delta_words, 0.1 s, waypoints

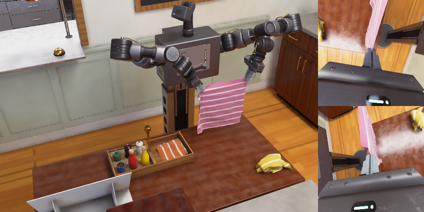R 184 927 1469, 51 82 26, 33 10 -94, 2. L 438 931 1556, -33 94 -1, -32 -10 94, 2. Base. Camera 1272, -3 57 82, 100 4 0

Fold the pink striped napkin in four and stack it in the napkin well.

R down 4 away 2 tipaway 0 open 2 L right 1 up 1 away 2 tipaway 1 tipright 1 open 2 B500500500
